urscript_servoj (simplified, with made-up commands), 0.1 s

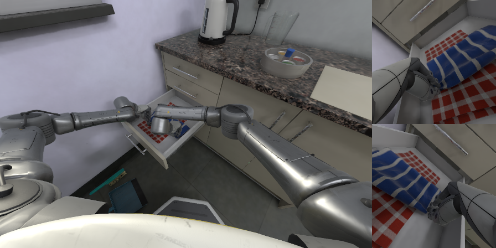R joints 73 0 -84 64 -142 88 -69, 577 146 501, 0 0 -100, 89 -45 0, 0, tips 17 40 134, 25 53 135, 6 52 136, -11 52 132. L joints 44 62 -71 90 55 -28 25, 681 356 500, 0 0 -100, -90 44 0, 0, tips 17 -41 134, 25 -53 135, 7 -52 136, -11 -52 132. Torso joints 470. Base. Camera 131 13 1163, 63 8 -77, 13 -99 0
right: servoj([1.2741, 0.0015, -1.4633, 1.1115, -2.4810, 1.5305, -1.2023])
right: rq_move(255)
right: set_thumb([0.017, 0.040, 0.134])
right: set_index([0.025, 0.053, 0.135])
right: set_middle([0.006, 0.052, 0.136])
right: set_ring([-0.011, 0.052, 0.132])
left: servoj([0.7728, 1.0849, -1.2446, 1.5726, 0.9654, -0.4931, 0.4411])
left: rq_move(255)
left: set_thumb([0.017, -0.041, 0.134])
left: set_index([0.025, -0.053, 0.135])
left: set_middle([0.007, -0.052, 0.136])
left: set_ring([-0.011, -0.052, 0.132])
set_torso([0.470])
set_base([0.000, 0.000, 0.0000])

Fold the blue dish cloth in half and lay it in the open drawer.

right: set_thumb([0.017, 0.049, 0.131])
right: set_index([0.023, 0.050, 0.134])
right: set_middle([0.006, 0.052, 0.134])
right: set_ring([-0.012, 0.056, 0.132])
left: rq_move(254)
left: set_thumb([0.017, -0.049, 0.130])
left: set_index([0.024, -0.050, 0.134])
left: set_middle([0.006, -0.052, 0.134])
left: set_ring([-0.011, -0.056, 0.132])
set_base([0.000, 0.000, 0.0002])
